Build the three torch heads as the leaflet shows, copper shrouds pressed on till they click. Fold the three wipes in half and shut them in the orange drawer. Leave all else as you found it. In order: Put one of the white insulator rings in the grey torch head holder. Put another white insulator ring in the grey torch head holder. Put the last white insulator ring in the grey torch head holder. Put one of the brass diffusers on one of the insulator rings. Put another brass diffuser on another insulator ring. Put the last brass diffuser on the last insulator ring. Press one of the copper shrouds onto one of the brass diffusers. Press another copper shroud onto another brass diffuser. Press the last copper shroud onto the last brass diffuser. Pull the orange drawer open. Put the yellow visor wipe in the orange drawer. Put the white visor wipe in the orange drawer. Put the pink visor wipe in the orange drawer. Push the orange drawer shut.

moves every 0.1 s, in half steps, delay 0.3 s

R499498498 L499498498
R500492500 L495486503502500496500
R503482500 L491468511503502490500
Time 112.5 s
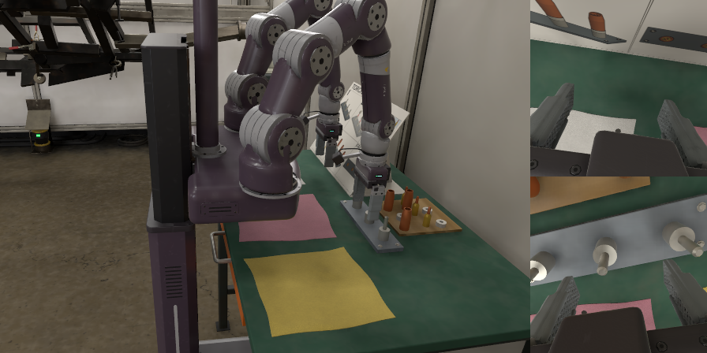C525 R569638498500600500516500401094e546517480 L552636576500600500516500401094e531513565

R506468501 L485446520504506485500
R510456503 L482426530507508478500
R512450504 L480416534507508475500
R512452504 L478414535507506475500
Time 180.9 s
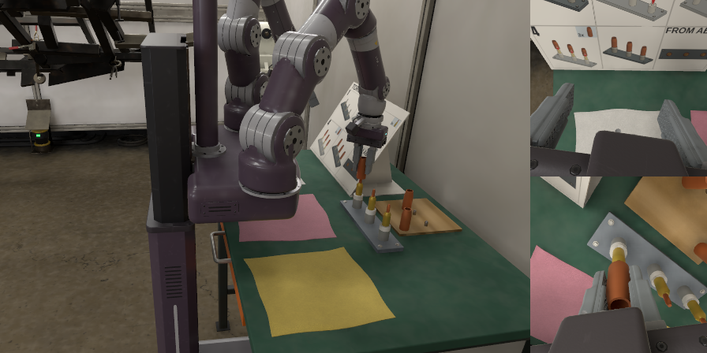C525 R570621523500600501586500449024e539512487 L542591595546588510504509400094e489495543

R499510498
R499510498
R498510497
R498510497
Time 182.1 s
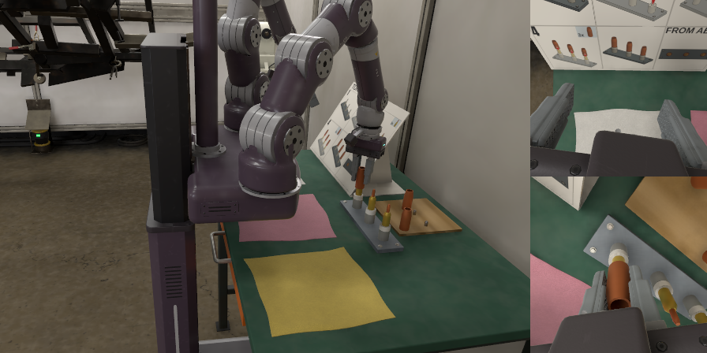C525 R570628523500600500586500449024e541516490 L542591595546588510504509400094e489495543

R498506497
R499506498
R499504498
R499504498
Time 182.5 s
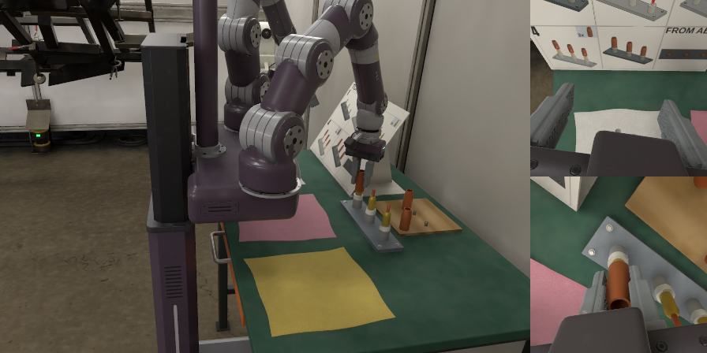C525 R570631522500600500586500449024e542518491 L542591595546588510504509400094e489495543

R499504498
R499504498
R499502498
R499502498
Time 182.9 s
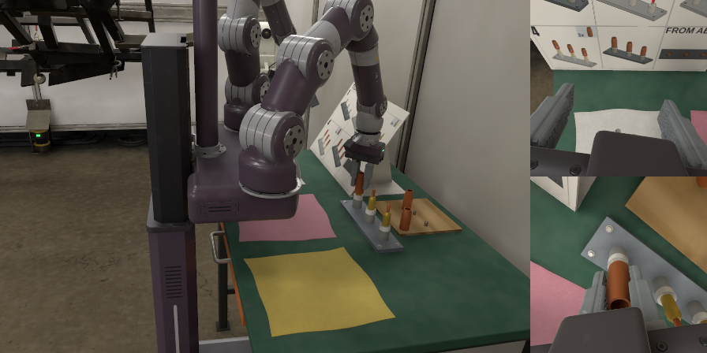C525 R570632522500600500586500449024e543519492 L542591595546588510504509400094e489495543

R499502498
R499502498
R500502497
R500504497
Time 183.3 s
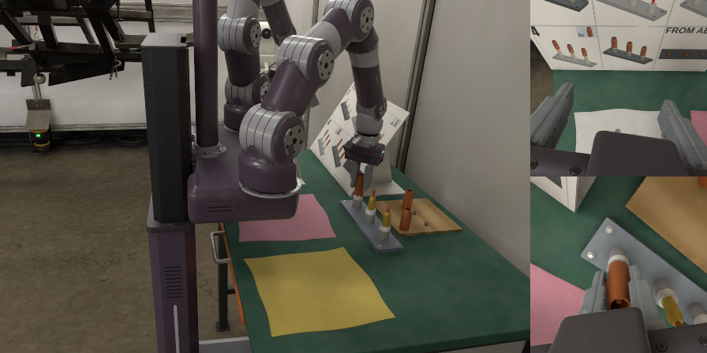C525 R570633522500600501586500449024e543519492 L542591595546588510504509400094e489495543

hold
hold
R499498498
hold
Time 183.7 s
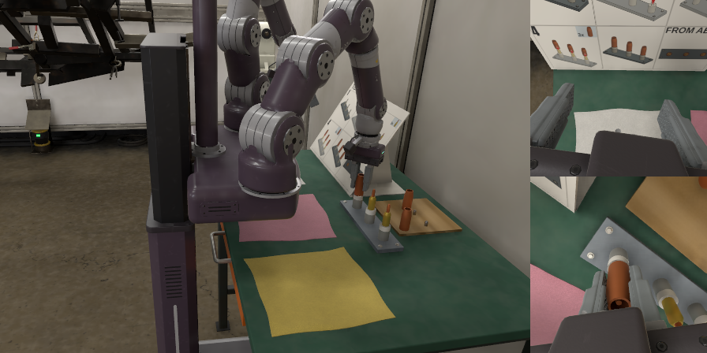C525 R570633522500600501586500449024e543520492 L542591595546588510504509400094e489495543

hold
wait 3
R499500498
R499502498
R499504498
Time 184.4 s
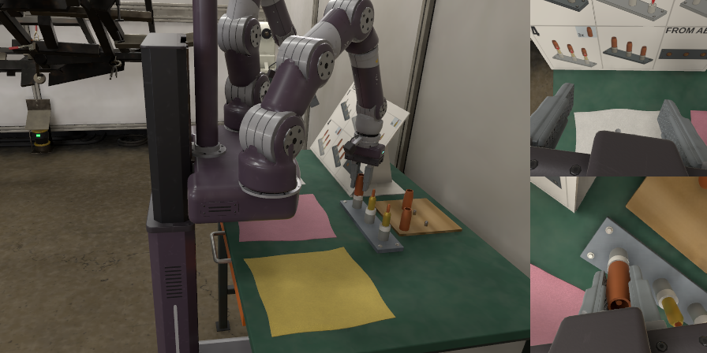C525 R570633523500600500586500449024e543519492 L542591595546588510504509400094e489495543

R499506498
R499508498
R500510497
hold
R499512498
R499514498
R499516498
hold
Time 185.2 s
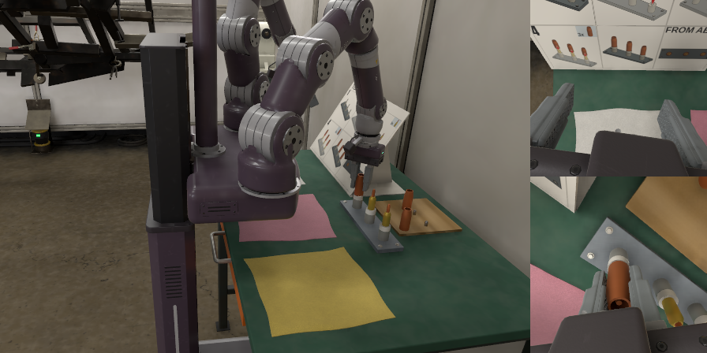C525 R570634523500600501586500449024e543520492 L542591595546588510504509400094e489495543

R500518497
hold
hold
R498518497
R498520497
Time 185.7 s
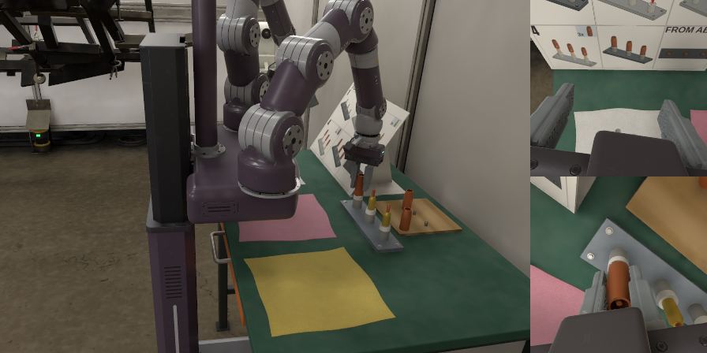C525 R570634523500600501586500449024e543520492 L542591595546588510504509400094e489495543

R498522497
hold
R499524496
hold
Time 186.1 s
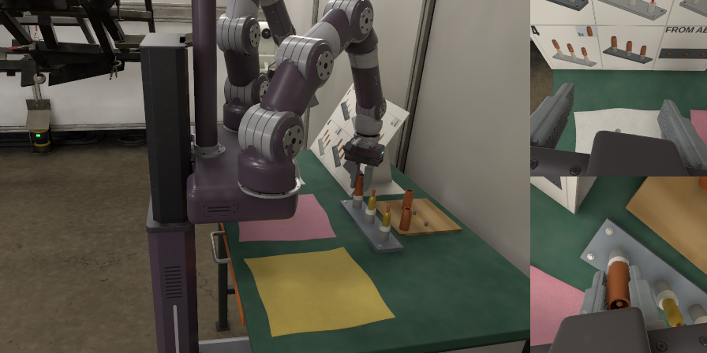C525 R570634523501600501586500449024e543520492 L542591595546588510504509400094e489495543

R499524496
R498524497
R498526497498502501500
hold
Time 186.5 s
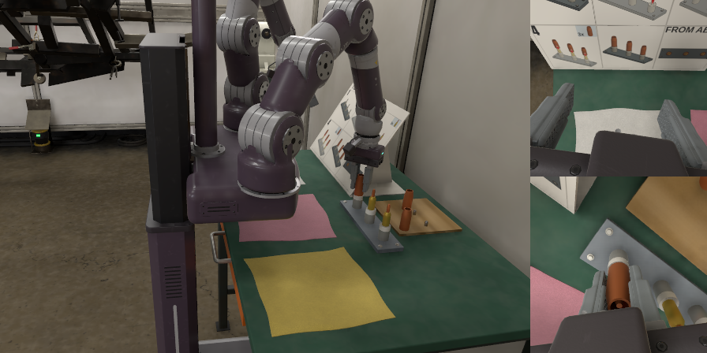C525 R570634523501600501586500449024e544520493 L541591595546588510504509400094e489495543

hold
R498522497
R498516497
R499512498
R499508498
R499502498
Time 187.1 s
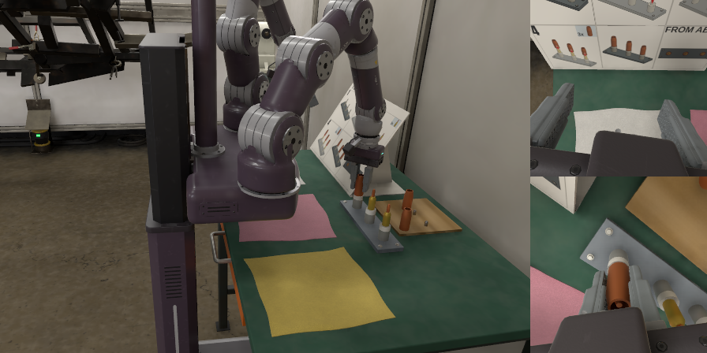C525 R570634523501600501586500449024e544520493 L542591595546588510504509400094e489495543

R499500498
R499496498
hold
R499494498
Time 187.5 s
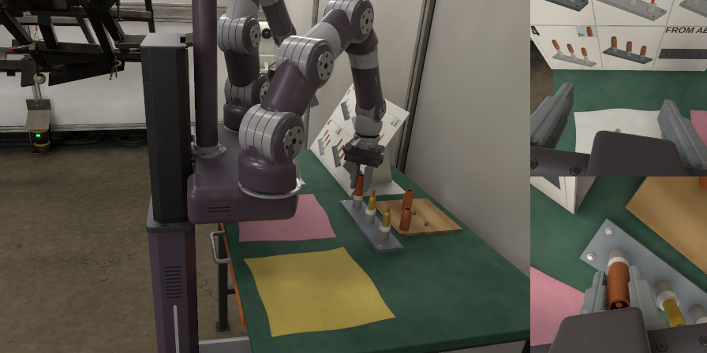C525 R570634523501600501586500449024e543520492 L542591595546588510504509400094e489495543

hold
hold
hold
hold
R499498498500500500500
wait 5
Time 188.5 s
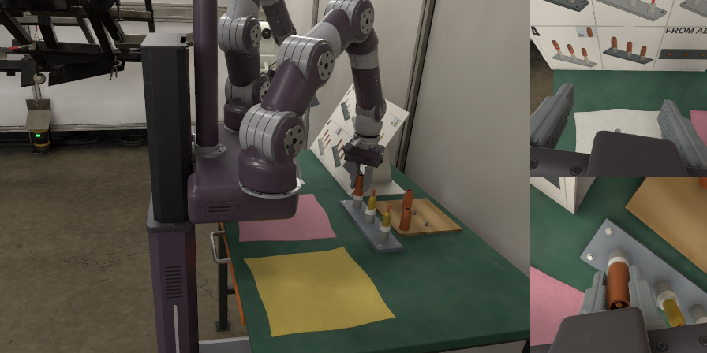C525 R570634523501600501586500449024e543520492 L542591595546588510504509400094e489495543

hold
hold
R499498498500500500518
hold
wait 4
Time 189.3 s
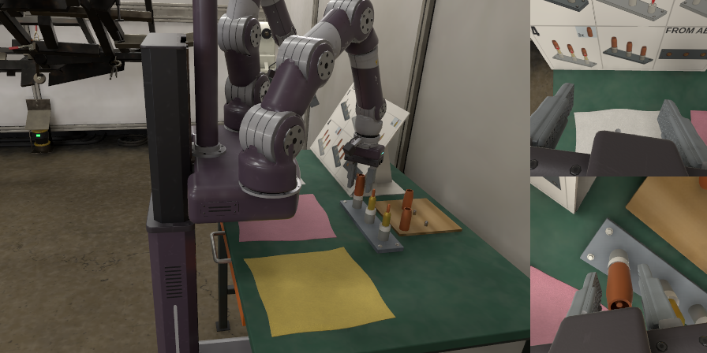C525 R570634523501600501586500449042e543520492 L542591595546588510504509400094e489495543

R498478497
R500454497498500501500
R503434498
R510430498
R538450498
R565478498
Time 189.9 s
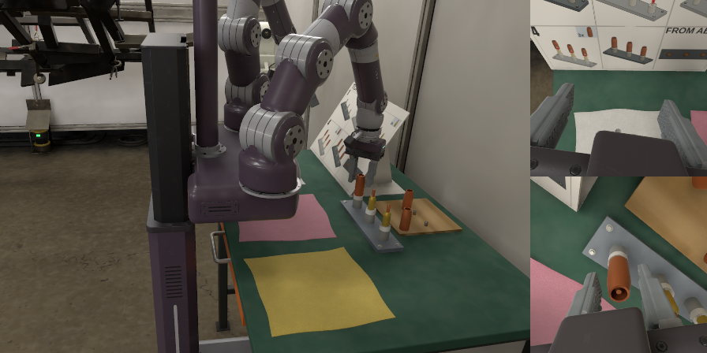C525 R570628523500600500586500449042e542517491 L542591595546588510504509400094e489495543

R579502498
R583514500
R583520500500500500500
R582522499
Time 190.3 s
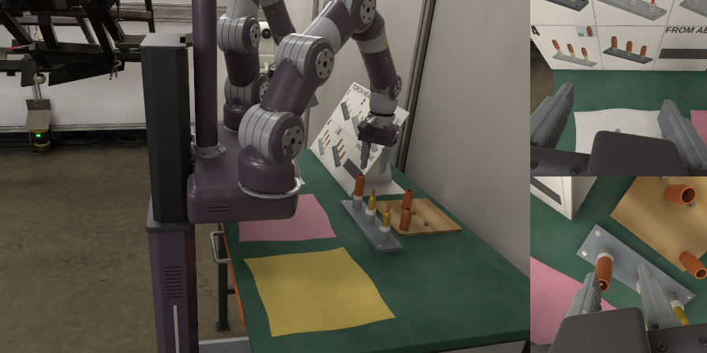C525 R580620523500600500586500449042e542514487 L542591595546588510504509400094e489495543

R579526498
R572530498
R549534497
R525534497
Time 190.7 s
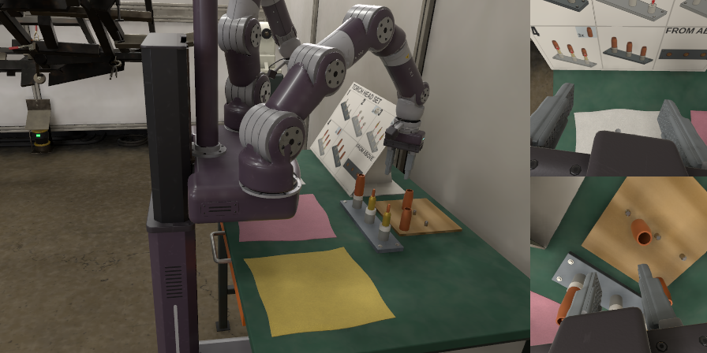C525 R597624523499600500586501448042e553524488 L542591595546588510504509400094e489495543

R506522498
hold
R499500498500500500500
hold
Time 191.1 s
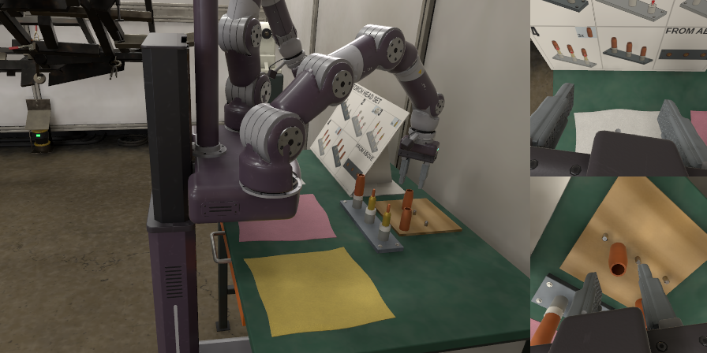C525 R606631523499600500586501448042e561533489 L542591595546588510504509400094e489495543

hold
R497508500
R497518500500500497500
R497530500
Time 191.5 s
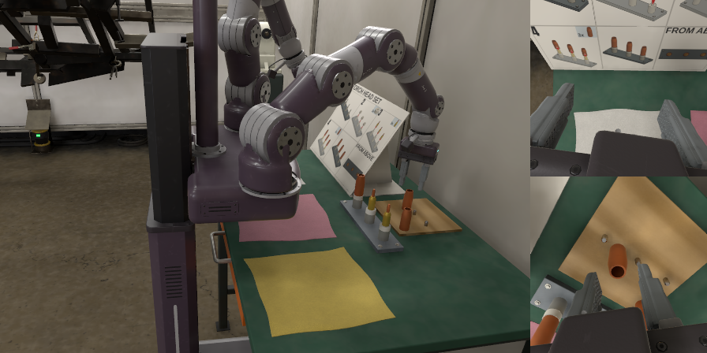C525 R607631523499600500586501448042e561534490 L542591595546588510504509400094e489495543

R497536500
R499542498
R499540498
R499532498
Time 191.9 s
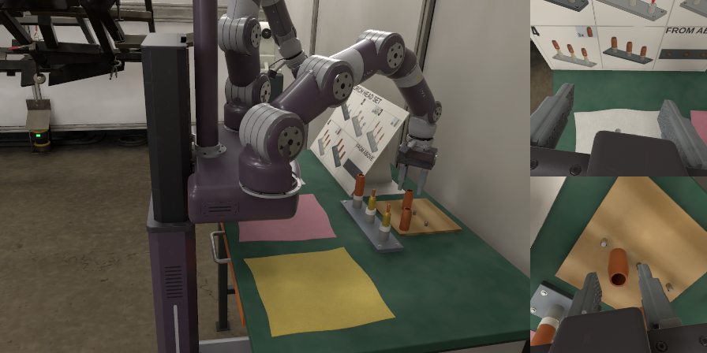C525 R606636523500600500586500448042e562536490 L542591595546588510504509400094e489495543

R497520500
hold
R499502498
hold
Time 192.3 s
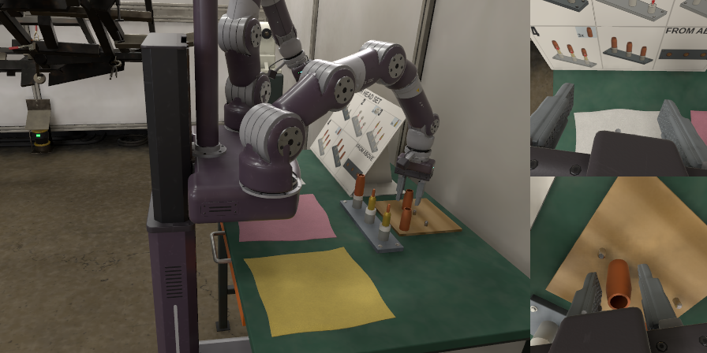C525 R607644523500600500586500448042e563542492 L542591595546588510504509400094e489495543

hold
hold
hold
R498496497
hold
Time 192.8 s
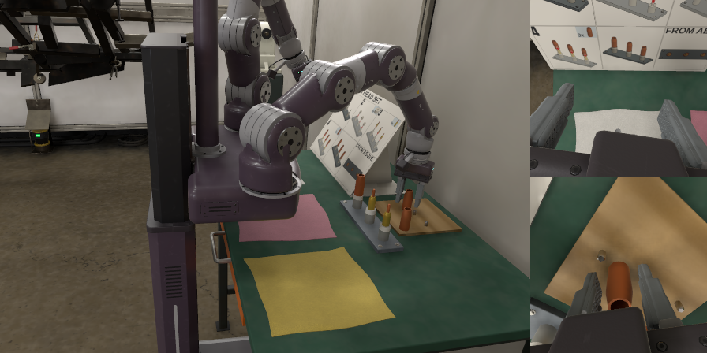C525 R606645523500600500586500448042e564543492 L542591595546588510504509400094e489495543

hold
hold
R499498498500500500460
R499498498502500499460
R499498498502500499472
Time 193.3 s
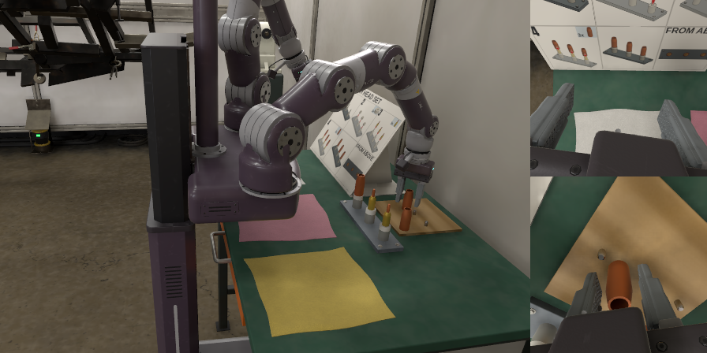C525 R606645523500600500586500448042e564542492 L542591595546588510504509400094e489495543

hold
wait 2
R498478497
R496456498
R490434492498500501500
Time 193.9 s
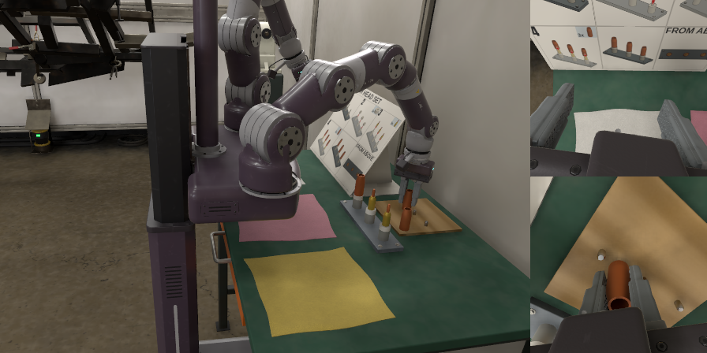C525 R606645523501600500586500448024e564542492 L542591595546588510504509400094e489495543

R478424486
R463426475
R449434465
R441438458
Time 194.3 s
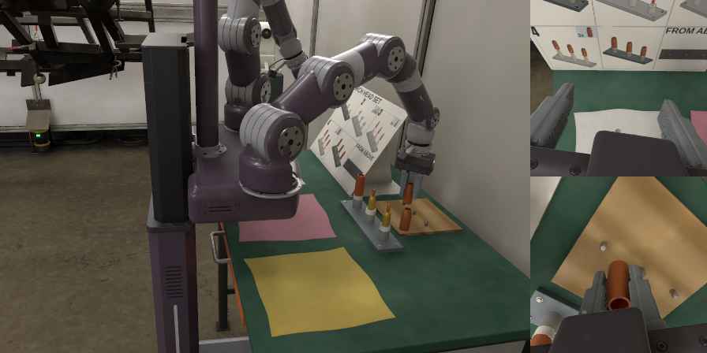C525 R606637523501600500586500448024e561536491 L542591595546588510504509400094e489495543

R439440458
R435450455
R431464453
R427480451
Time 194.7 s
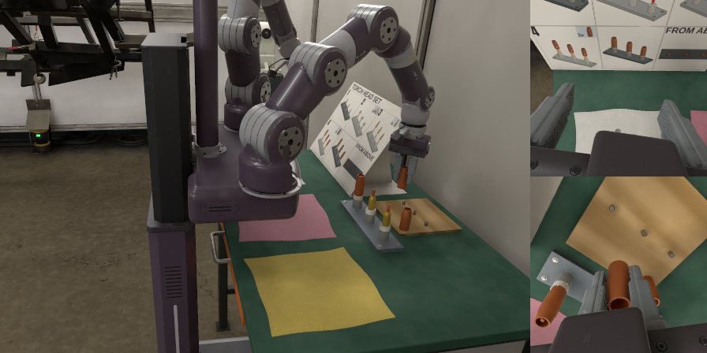C525 R597623517501600500586499449024e553521485 L542591595546588510504509400094e489495543

R426492450
R442506460
R462516473
R481514487
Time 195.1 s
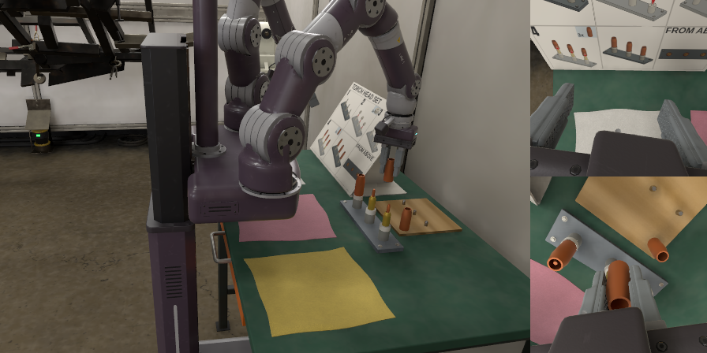C525 R583615507501600500586499449024e543510478 L542591595546588510504509400094e489495543

hold
hold
hold
hold
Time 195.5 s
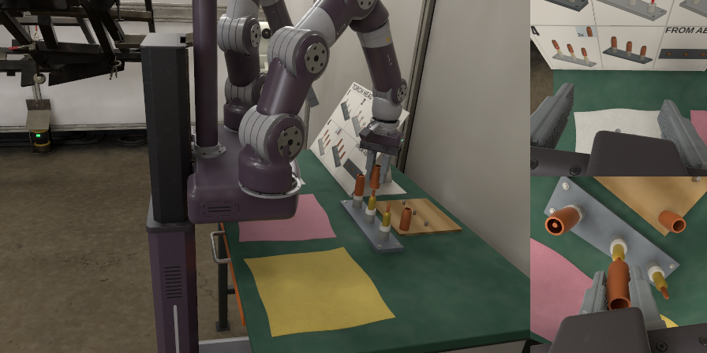C525 R574618501500600500586500448024e539507475 L542591595546588510504509400094e489495543

R500500497
R500504497
R500508500
R500510500
R499510498
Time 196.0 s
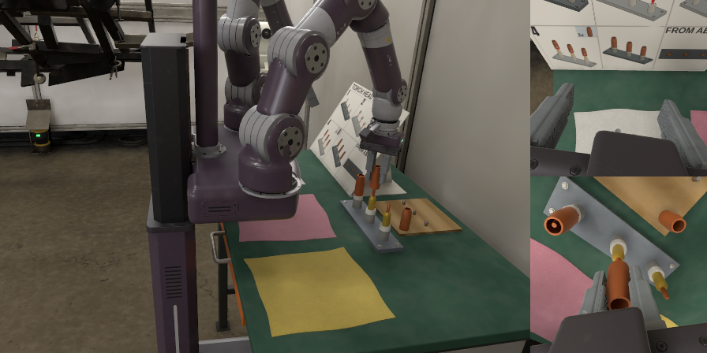C525 R574618501500600499586500448024e539507475 L542591595546588510504509400094e489495543

R498510497
R498510497
R499510498
R500510500
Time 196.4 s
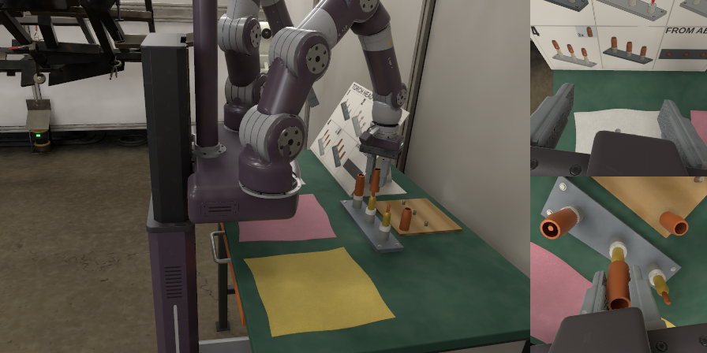C525 R574620501500600499586500448024e540508476 L542591595546588510504509400094e489495543

R500510500
R499510498
R498510497
R498510497
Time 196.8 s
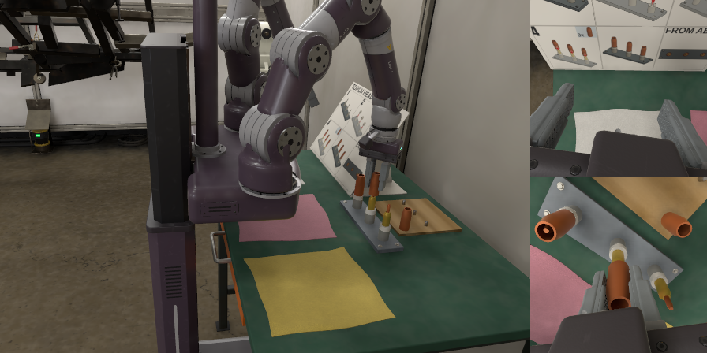C525 R574623502500600499586500448024e541509477 L542591595546588510504509400094e489495543

R499510498
R499510498
R499510498
R499510498
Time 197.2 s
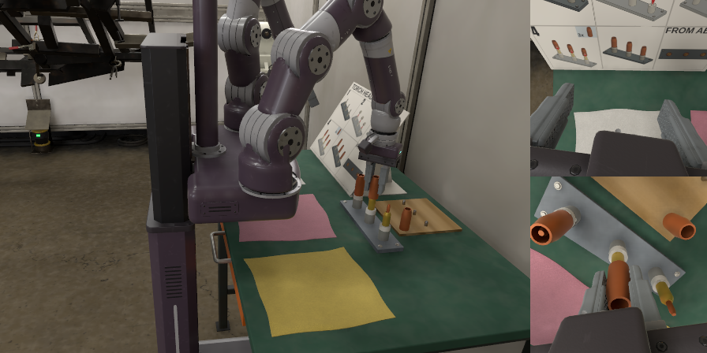C525 R574625501500600499586500448024e543511478 L542591595546588510504509400094e489495543

R499510498
R499510498
R499508498
R499506498
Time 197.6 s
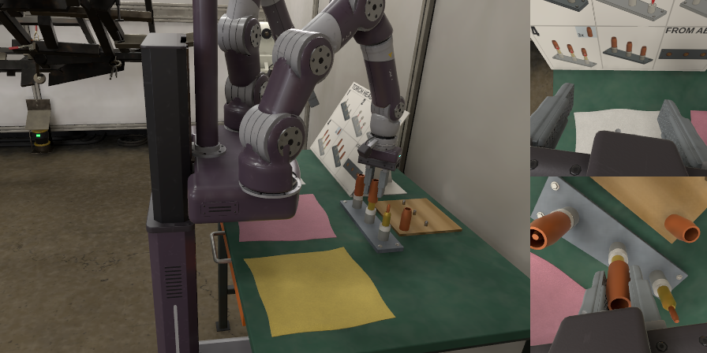C525 R574628501500600499586500448024e544512479 L542591595546588510504509400094e489495543

R499506498
R499506498
R499508498
R499508498
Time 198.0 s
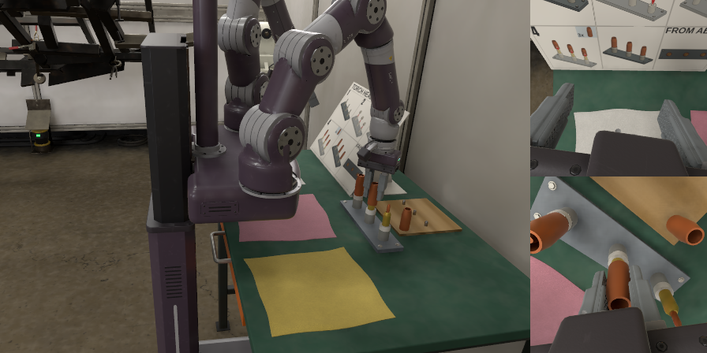C525 R574630501500600499586500448024e545514479 L542591595546588510504509400094e489495543

R499506498
R499506498
R499506498
hold
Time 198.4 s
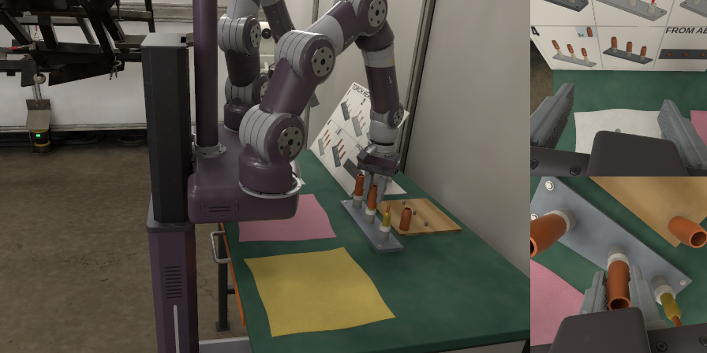C525 R574632501500600499586500448024e546515480 L542591595546588510504509400094e489495543

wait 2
R499500498
R499504498
R499506498
R499508498
R499512498
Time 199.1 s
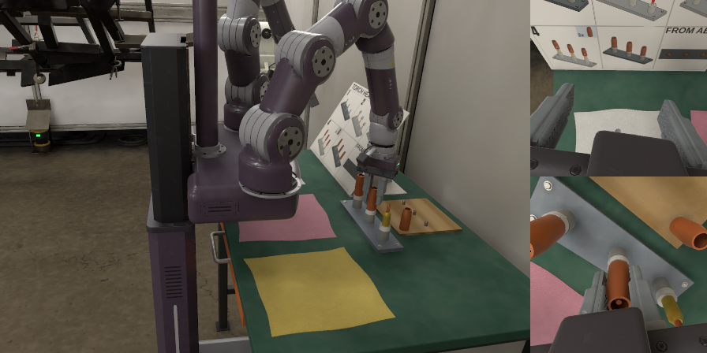C525 R574633501500600500586500448024e547516481 L542591595546588510504509400094e489495543

R499514498
R499516498
R499516498
R499520498
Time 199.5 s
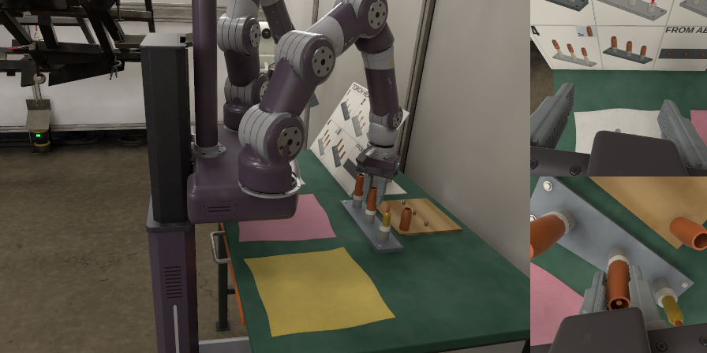C525 R574633501500600500586500448024e547516481 L542591595546588510504509400094e489495543

hold
R499522498
R499522498
R499524498
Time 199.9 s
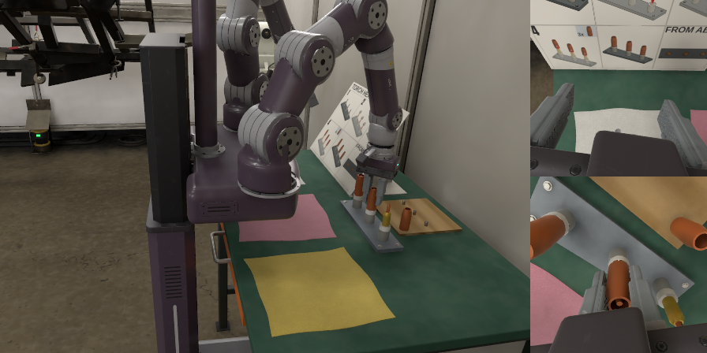C525 R574634502500600500586500448025e547516481 L542591595546588510504509400094e489495543

hold
hold
R499518498
R499514498
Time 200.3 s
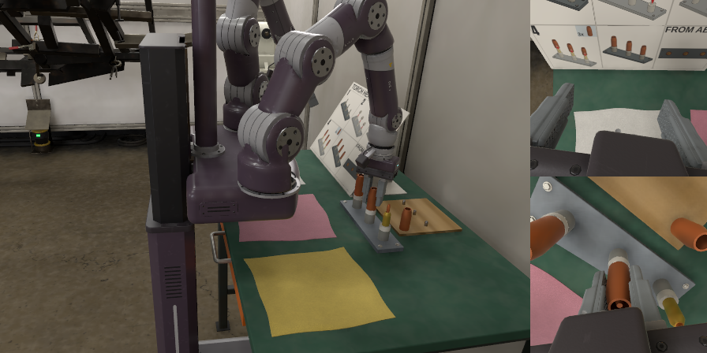C525 R574634502501600500586499448025e547517481 L541591595546588510504509400094e489495543

R499508498
R500504497
R500500497
R499498498
R499496498
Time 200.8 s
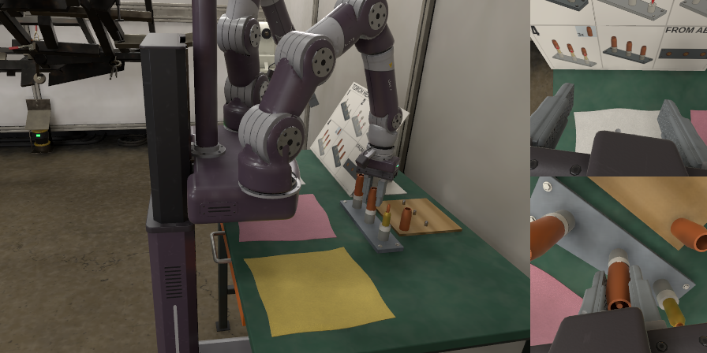C525 R574634502500600500586500448024e547517481 L542591595546588510504509400094e489495543

R499494498
hold
hold
hold
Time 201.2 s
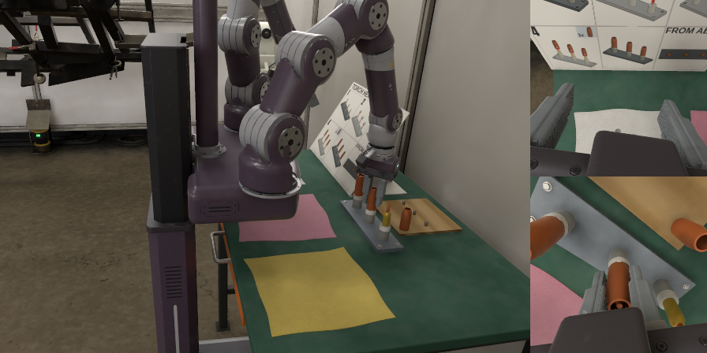C525 R574634502500600500586500448024e547516481 L542591595546588510504509400094e489495543

R499498498500500500500
hold
hold
hold
R499498498500500500517
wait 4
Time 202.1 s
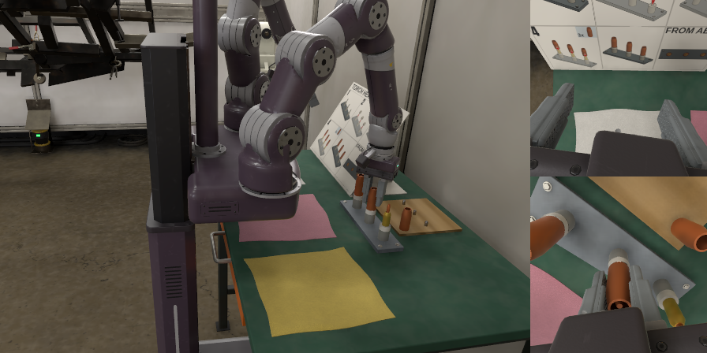C525 R574634502501600500586500448041e547516481 L542591595546588510504509400094e489495543

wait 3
R499500498
hold
hold
R499476498
R500452497
R507432495
R514430492
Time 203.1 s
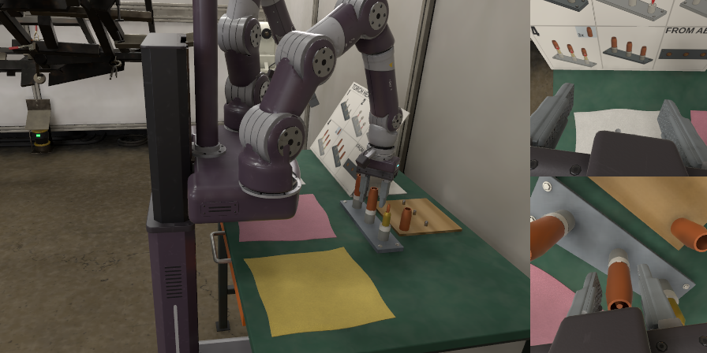C525 R574634502500600500586500448041e547516481 L542591595546588510504509400094e489495543

R540452487
R562482481500502503500
R558502481500514503500
R538508488500528500500
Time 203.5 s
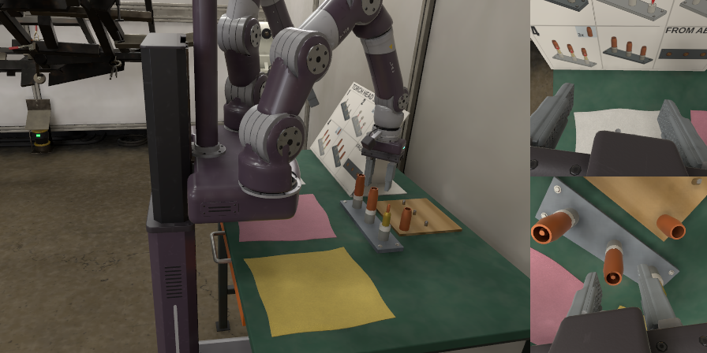C525 R577621501501600500586500448041e542509476 L542591595546588510504509400094e489495543

R523510491499536498500
R517512493499536498500
R517512493499536498500
R519512492500536500500
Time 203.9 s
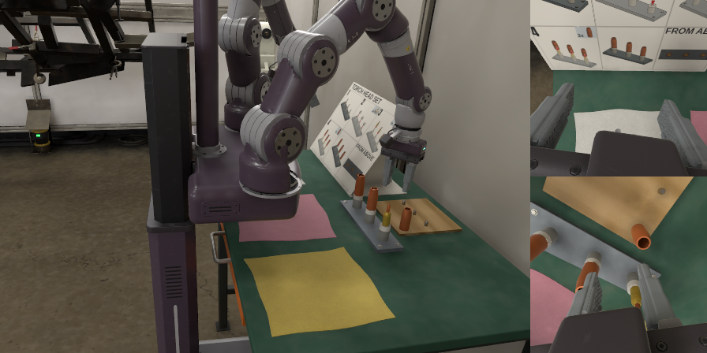C525 R588621498499600500578501437041e547512474 L542591595546588510504509400094e489495543

R519512492500538500500
R518512495502536499500
R517514493499534498500
R517518493499532498500
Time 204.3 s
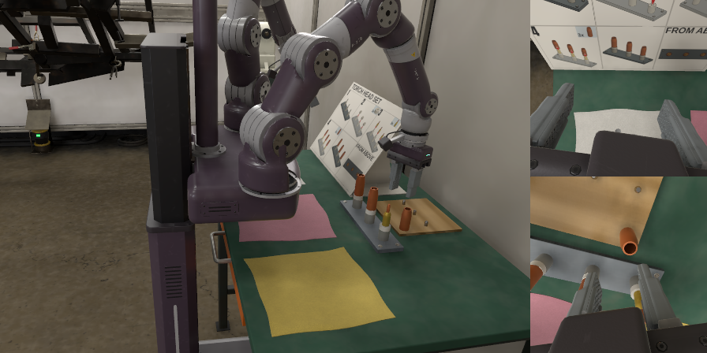C525 R592624496499600500559500419041e551515474 L542591595546588510504509400094e489495543

R513526494500520500500
R509530496
R505520497
hold
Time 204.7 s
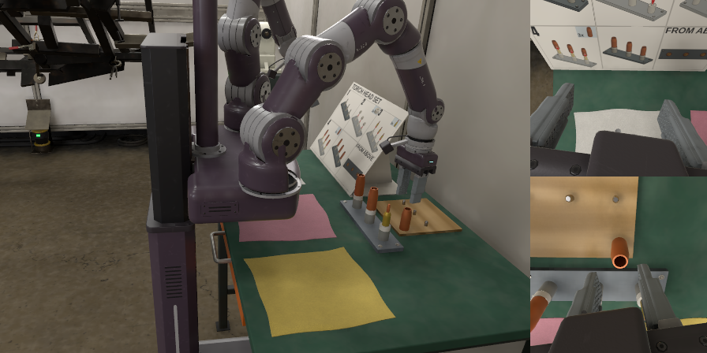C525 R595627495499600500537500407041e554518475 L542591595546588510504509400094e489495543

hold
hold
hold
R497510500502502499500
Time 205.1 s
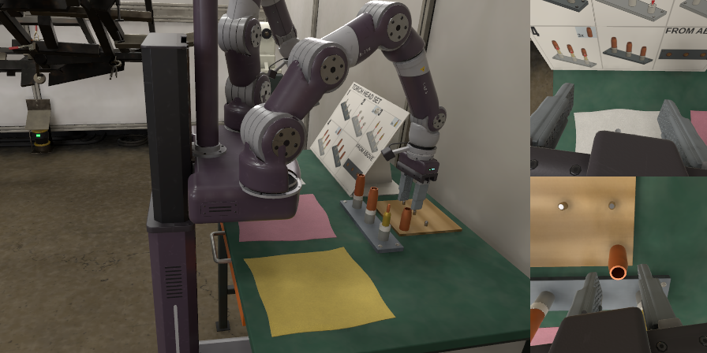C525 R597631495499600500536500407041e557521475 L542591595546588510504509400094e489495543

R497520500500502497500
R497530500
R497538500
R497542500
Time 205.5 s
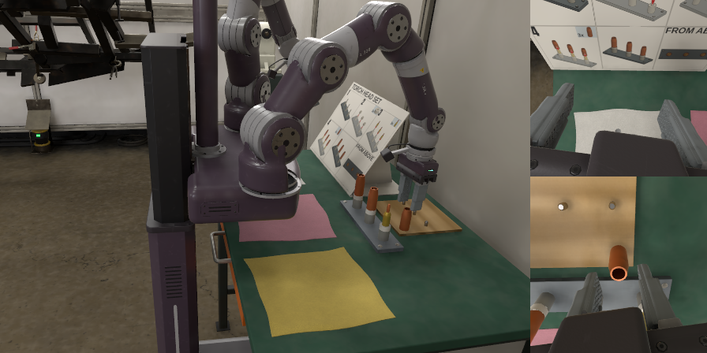C525 R596633495500600500536500407041e557521475 L542591595546588510504509400094e489495543

R499540498
R499532498
R499520498
R497510500
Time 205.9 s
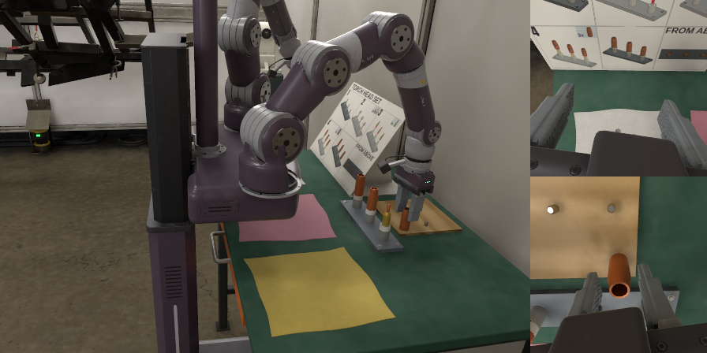C525 R596641495500600500536500407041e560526477 L542591595546588510504509400094e489495543

hold
R499498498
hold
hold
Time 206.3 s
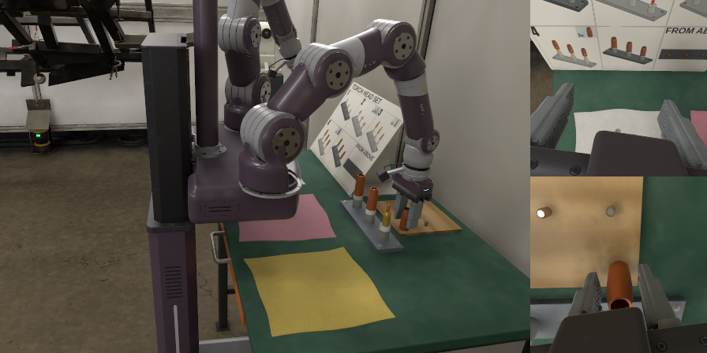C525 R596645495500600500536500407041e562530478 L542591595546588510504509400094e489495543

hold
R497498500500500500460
R497498500500500500460
R499498498500500500475
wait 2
